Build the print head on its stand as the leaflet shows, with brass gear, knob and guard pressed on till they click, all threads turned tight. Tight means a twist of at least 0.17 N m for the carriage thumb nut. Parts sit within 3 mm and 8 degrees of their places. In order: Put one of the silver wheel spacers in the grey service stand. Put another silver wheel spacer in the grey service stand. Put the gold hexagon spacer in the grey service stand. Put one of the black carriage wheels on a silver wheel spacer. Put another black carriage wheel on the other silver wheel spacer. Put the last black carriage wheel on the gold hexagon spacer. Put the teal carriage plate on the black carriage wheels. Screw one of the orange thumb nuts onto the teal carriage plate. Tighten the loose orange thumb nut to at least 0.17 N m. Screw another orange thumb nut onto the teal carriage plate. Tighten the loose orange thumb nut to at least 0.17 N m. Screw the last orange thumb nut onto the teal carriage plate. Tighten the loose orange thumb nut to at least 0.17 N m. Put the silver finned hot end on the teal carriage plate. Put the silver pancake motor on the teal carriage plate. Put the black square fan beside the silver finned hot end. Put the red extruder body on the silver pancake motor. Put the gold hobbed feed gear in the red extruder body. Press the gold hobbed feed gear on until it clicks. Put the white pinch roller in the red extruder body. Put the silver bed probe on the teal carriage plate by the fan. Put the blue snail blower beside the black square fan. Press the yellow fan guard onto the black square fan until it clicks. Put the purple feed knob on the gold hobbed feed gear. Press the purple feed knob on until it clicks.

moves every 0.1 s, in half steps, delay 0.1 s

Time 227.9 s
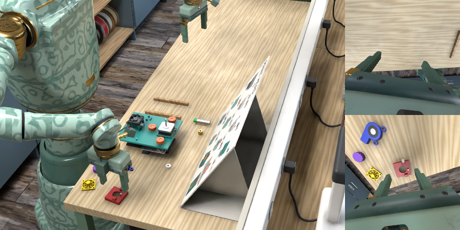C538 R442755496499600500588501452066e373680486 L506731663500600500440500420110e472672727

hold
hold
hold
R500514502
R500530502
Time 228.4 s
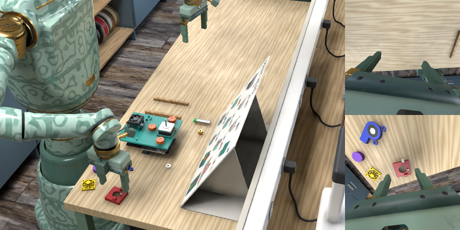C538 R442755496499600500588501452066e373680486 L506731663500600500440500420110e472672727

R500538500
R500534498
R498528500
R498520502
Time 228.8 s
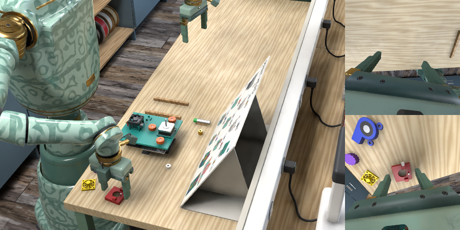C538 R442763496499600500588501452066e375683487 L506731663500600500440500420110e472672727

R500512502
hold
hold
R498498500500500500477
